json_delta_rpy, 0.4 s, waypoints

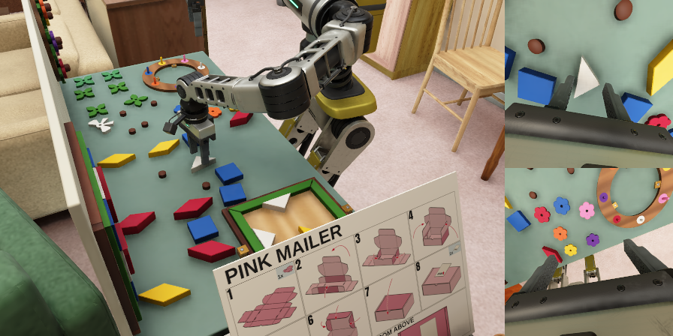R 359 -180 251, 0 0 -100, 0 -100 0, 110. L 426 184 36, 0 -1 -100, 38 -93 0, 48. Base. Camera 516 1053 731, -20 -73 -65, -96 26 0

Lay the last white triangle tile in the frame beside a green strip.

{"left": {"position": {"x": -0.1, "y": 0.2, "z": -8.8}, "rotation": {"roll": 0.0, "pitch": 0.1, "yaw": 0.2}, "grip": 0.08}}
